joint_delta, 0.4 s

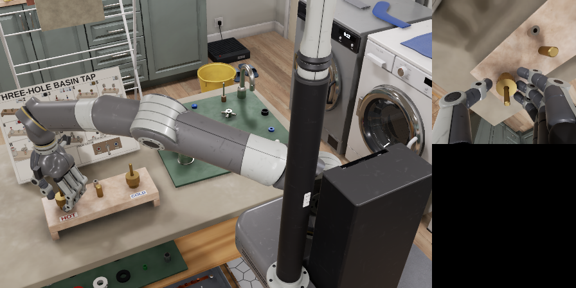R joints -64 60 -35 58 9 83 143, 548 525 102, 0 0 -100, -71 -71 0, 48, tips 0 -37 176, 30 34 178, 0 35 178, -30 34 178. Torso joints 813. Base. Camera -552 558 1054, 71 -35 -61, -45 -89 -2

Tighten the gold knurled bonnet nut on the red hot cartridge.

R545473612505405469064499t500499500i500500500m500500500r500500500 B500500500
